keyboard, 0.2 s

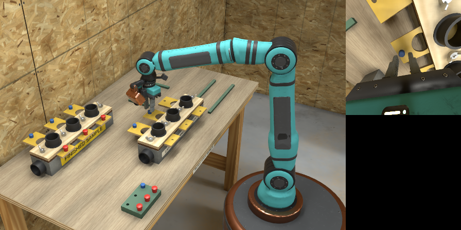R -113 1044 1619, 0 100 0, 72 0 -69, 27. Base. Camera 1157, 0 56 83, 100 1 0

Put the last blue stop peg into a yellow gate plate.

> r25 s34 e1
